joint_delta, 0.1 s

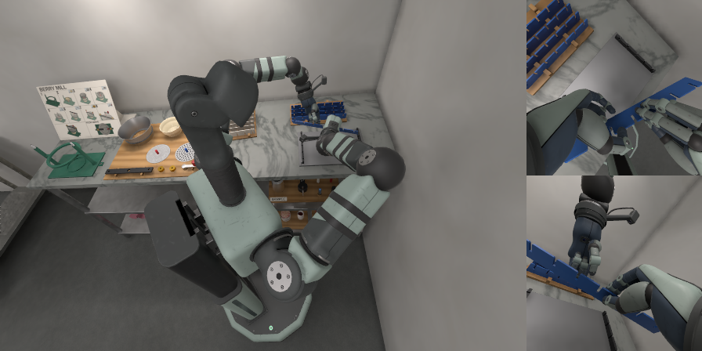R joints 122 -3 55 99 15 37 -19, 528 185 181, 33 47 -82, 75 39 53, 0, tips 12 34 104, 20 45 106, 6 46 105, -9 34 52. L joints 128 45 42 83 48 -53 12, 511 226 174, -35 -83 -43, -47 -24 85, 18, tips 14 -17 91, 14 -59 92, 5 -38 54, -8 -36 48. Torso joints 711. Base. Camera 20 -328 862, 21 55 -81, 85 -51 -13

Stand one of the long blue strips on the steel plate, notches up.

Rt501506498i499496499m499496498r500500498 L501501500501500500500508t499506499i499492499m500500505r500501504 B500500500
